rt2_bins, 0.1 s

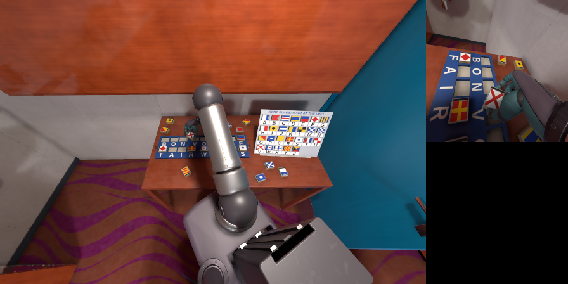R 627 -48 74, -14 25 -96, 84 54 1, 34, tips 15 12 124, 14 77 125, 6 45 63, -10 43 56, -22 42 51. Base. Camera 7 117 833, 52 -29 -81, -48 -88 0

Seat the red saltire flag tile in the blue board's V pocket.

0 127 124 125 126 127 148 203 128 128 128 128 128 128 128 128 128 128 128 128 128 128 128 128 128 128
